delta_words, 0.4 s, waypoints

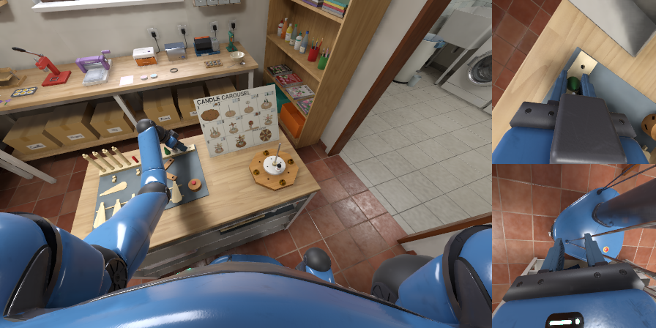R 217 801 -25, -2 94 -34, -80 -22 -56, 40. L -345 674 594, 33 89 31, 71 -1 -71, 27. Base. Camera 1498, 0 82 58, 100 0 0

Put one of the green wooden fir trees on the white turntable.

R right 0 L right 1 up 16 close 27 B500500500
